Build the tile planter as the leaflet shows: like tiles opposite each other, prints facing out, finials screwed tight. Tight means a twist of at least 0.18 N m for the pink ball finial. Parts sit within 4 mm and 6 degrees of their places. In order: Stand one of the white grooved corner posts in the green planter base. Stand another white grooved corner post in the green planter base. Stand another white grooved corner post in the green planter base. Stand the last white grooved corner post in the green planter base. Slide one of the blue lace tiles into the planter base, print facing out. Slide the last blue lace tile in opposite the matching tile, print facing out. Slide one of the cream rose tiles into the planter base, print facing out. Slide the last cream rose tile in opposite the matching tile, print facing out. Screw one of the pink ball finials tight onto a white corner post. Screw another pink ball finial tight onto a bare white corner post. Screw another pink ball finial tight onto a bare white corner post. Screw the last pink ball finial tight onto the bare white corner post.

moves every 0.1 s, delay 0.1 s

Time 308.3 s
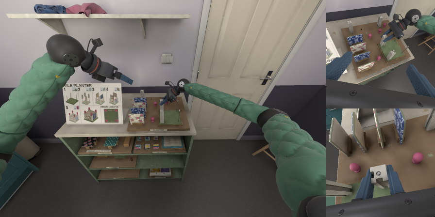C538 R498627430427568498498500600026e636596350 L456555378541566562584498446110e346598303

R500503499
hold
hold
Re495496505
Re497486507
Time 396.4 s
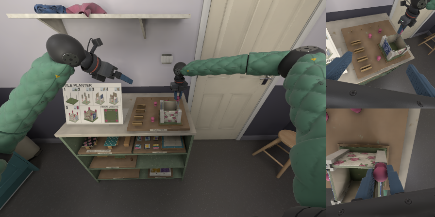C538 R530616431500600500600500509026e630529358 L456555378541566562584498446110e346597303

R499498499500554500500
R499498499500555500500e490497505
R499498499500554500500
R499498499500554500500
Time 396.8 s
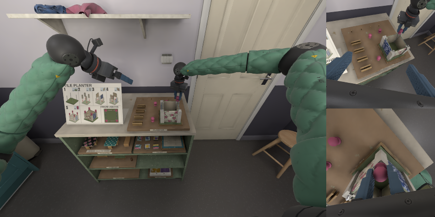C538 R530616431500600500574500433026e629527358 L456555378541566562584498446110e346598303

R499498499500554500500e489496505
R499498499500553500500
R499498499500541500500
R499498499500520500500
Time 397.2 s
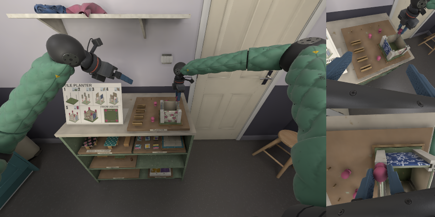C537 R530616431500600500504500400026e628524357 L456555378541566562584498446110e346597303

hold
hold
R499498499500500500510
R499498499500500500509
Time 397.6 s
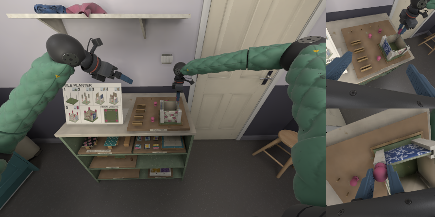C538 R530616431500600500494500400026e628524357 L456555378541566562584498446110e346597303

R499498499500499500500
R500498498
R501498498500498500500
R501498498500492500500e492502505
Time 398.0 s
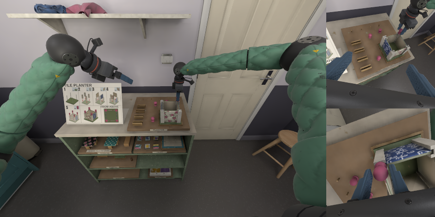C538 R530616431500600500494500400035e628524357 L456555378541566562584498446110e346597303

R500498498500483500500
R500498499500468500500
R500499499500454500500
R500499499500449500500e495511506
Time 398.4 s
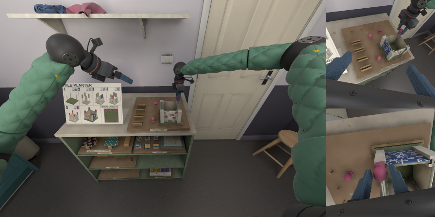C538 R531616431500600500532500405035e629525357 L456555378541566562584498446110e346597303

R500499499500449500500
R500498498501447500500
R499498498500448500500e497511504
R500498499500448500500
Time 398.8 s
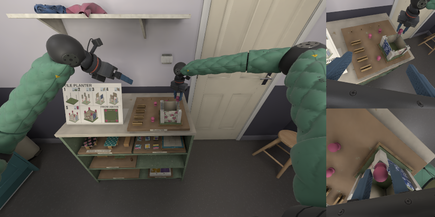C538 R530616431500600500594500465035e630529357 L456555378541566562584498446110e346597303

R500498499500448500500e495509505
R500499499500448500500
R499499499500448500500
R500499499500448500500e494508505
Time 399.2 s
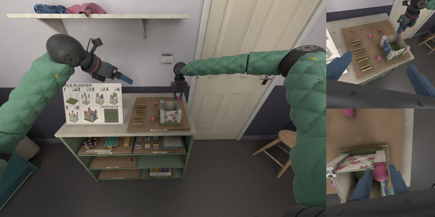C538 R530616431500600500594500534035e630532358 L456555378541566562584498446110e346598303

R500498499500448500500
R499497498500448500500
R500498498500448500500e495510505
R500499499500447500500
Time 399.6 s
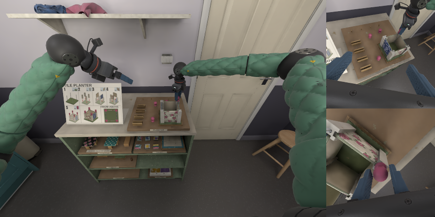C538 R531616431500600500532500595035e631534358 L456555378541566562584498446110e346597303

R500499499500448500500e494508505
R499499499500448500500
R499497499500448500500
R500498498500448500500e495507504
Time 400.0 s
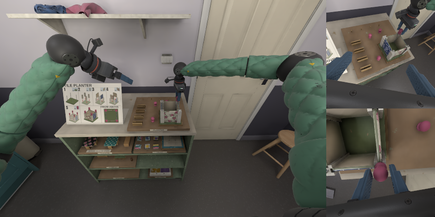C538 R530616431500600500464500593035e632536358 L456555378541566562584498446110e346597303

R500499498500447500500
R500498499500447500500
R500499499499448500500e492507506
R500499499499448500500
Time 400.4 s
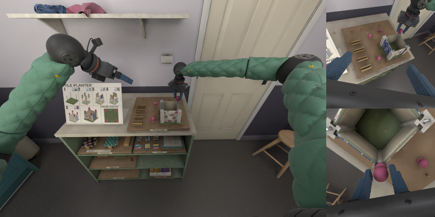C538 R530616431500600500408500539035e632538358 L456555378541566562584498446110e346597303

R499498499500452500500
R500498498500469500500
hold
hold
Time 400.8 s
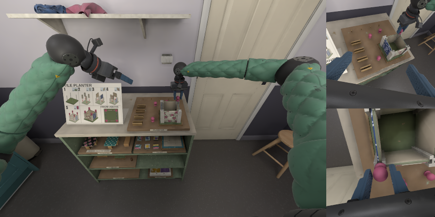C538 R530616431500600500401500483035e633539358 L456555378541566562584498446110e346597303

hold
R499499499501500500465
hold
R500498499500500500500
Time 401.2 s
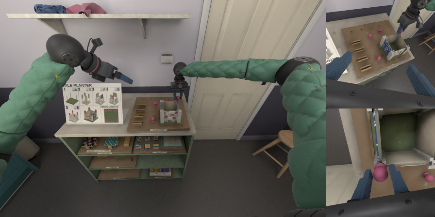C538 R530616431500600500401500483027e633539358 L456555378541566562584498446110e346597303

R500498499
hold
hold
R500498499500512500500e493499504
R500498499500534500500
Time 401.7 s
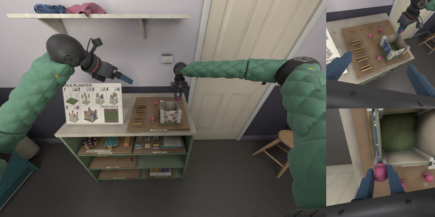C538 R530616431500600500400500491026e632539358 L456555378541566562584498446110e346597303

R500498499500549500500
R500498499500553500500e491498505
R500498499500554500500
R500498499500555500500
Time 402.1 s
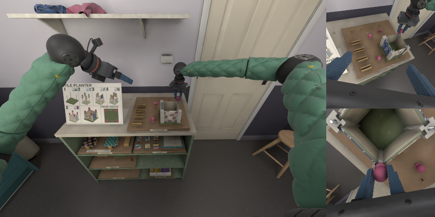C538 R530616431500600500423500564026e632537358 L456555378541566562584498446110e346597303

R500498499500554500500e491498505
R500498499500554500500
R500498499500554499500
R501498499500554499500e491498505
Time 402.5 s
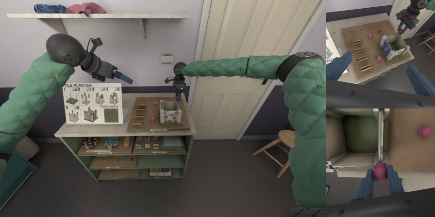C538 R530616431500600500494500600026e631535358 L456555378541566562584498446110e346597303

R501498498500553500500
R500498498500554500500e492497504
R500498498500553500500
R500498498500554500500
